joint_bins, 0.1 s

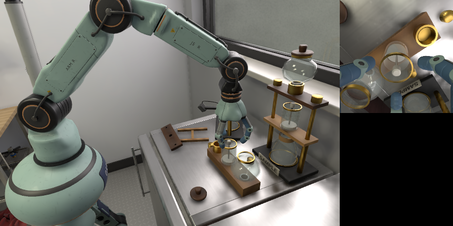R joints 19 38 85 2 54 -46, 535 -192 137, -1 0 -100, 90 43 -1, 67, tips 0 -42 147, 36 21 146, -36 21 147. Torso joints 314. Base. Camera 197 -715 589, 23 85 -48, 94 -32 -11

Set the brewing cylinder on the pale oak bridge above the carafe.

128 128 128 128 128 128 120 128 128 128 128 128 128 128 128 128 128 128 128 128
